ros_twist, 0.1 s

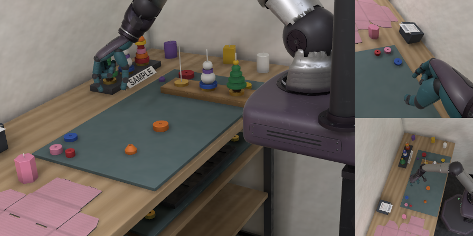R 613 -2 965, -10 15 -98, 82 57 0, 29, tips 15 16 124, 15 77 126, 6 43 74, -10 40 66, -21 39 59. Base. Camera -330 1080 1504, 51 -75 -41, -84 -54 -7

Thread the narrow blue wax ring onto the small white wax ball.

twist: {linear: {x: 0.079, y: 0.187, z: -0.100}, angular: {x: 0.00, y: 0.00, z: 0.00}}
gripper: {position: 0.029}
thumb: {thumb_x: 0.000, thumb_y: 0.000, thumb_z: 0.000}
index: {index_x: 0.000, index_y: 0.000, index_z: 0.000}
middle: {middle_x: 0.000, middle_y: 0.000, middle_z: 0.000}
ring: {ring_x: 0.000, ring_y: 0.000, ring_z: 0.000}
little: {little_x: 0.000, little_y: 0.000, little_z: 0.000}
cmd_vel: {linear: {x: 0.000, y: 0.000}, angular: {z: 0.00}}
